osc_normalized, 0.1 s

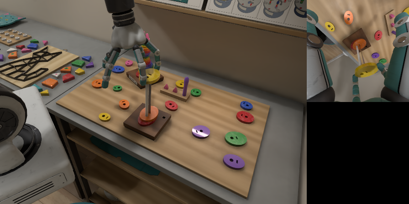R 439 89 207, 9 -20 -97, 49 -85 22, 150, tips 0 -118 127, 110 -36 131, 39 50 147, -46 49 148, -110 -36 131. Base. Camera 157 -409 570, 44 62 -65, 83 -56 3

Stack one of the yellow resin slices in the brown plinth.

[0.003, 0.001, -0.025, 0.000, 0.000, 0.000, -0.71, 0.000, 0.000, 0.000, 0.000, 0.000, 0.000, 0.000, 0.000, 0.000, 0.000, 0.000, 0.000, 0.000, 0.000, 0.000, 0.000, 0.000, 0.000]
